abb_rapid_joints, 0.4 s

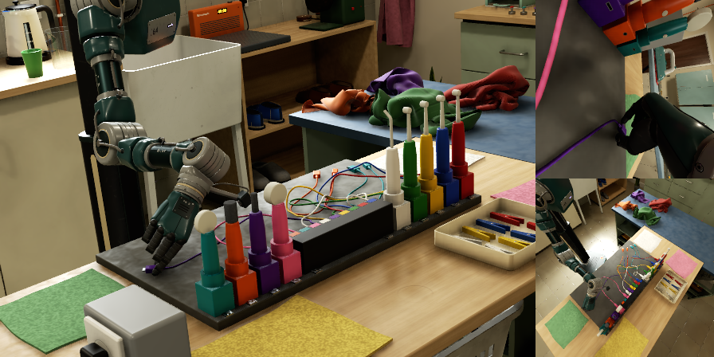R joints 17 23 18 74 -34 -87 30, 415 -579 32, -51 -26 -82, 40 -91 4, 10, tips 14 29 124, 15 65 126, 6 43 74, -10 40 66, -21 39 59. Torso joints 784. Base. Camera 1258 -1779 710, -42 84 -34, 91 42 -8
MoveAbsJ [16.8,23.4,18.2,74.1,-34.0,-87.0,29.6], vmax, fine, tool0;
g_MoveTo 10.0;
Set_thumb [13.7,29.0,124.1];
Set_index [15.1,64.8,125.7];
Set_middle [6.2,43.3,74.0];
Set_ring [-9.9,40.1,65.7];
Set_little [-21.4,38.9,59.4];
Set_torso [783.5];
Set_base [0.0,0.0,0.0];

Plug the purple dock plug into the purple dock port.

MoveAbsJ [18.1,23.5,18.6,72.4,-34.9,-88.3,31.0], vmax, fine, tool0;
g_MoveTo 10.2;
Set_thumb [16.1,28.9,124.5];
Set_index [14.4,65.1,125.1];
Set_middle [6.1,43.5,74.1];
Set_ring [-9.9,40.0,65.7];
Set_little [-20.7,39.0,58.8];
